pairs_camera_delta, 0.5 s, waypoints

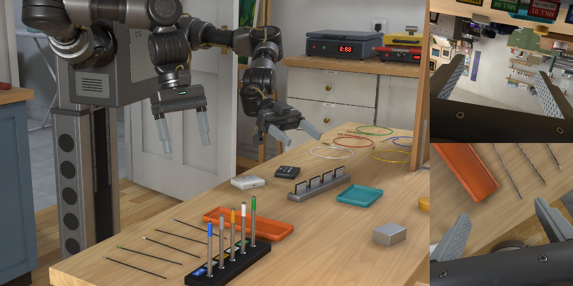R -60 2 1254, 19 98 1, -84 17 -51, 82. L 218 -13 1476, 53 51 -68, 83 -15 54, 90. Camera 1301, 1 -96 -26

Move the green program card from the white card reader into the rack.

R: position x=+0 y=+0 z=+0 | L: position x=+5 y=-27 z=+4 rotation rx=+0.0 ry=+2.4 rz=+0.7
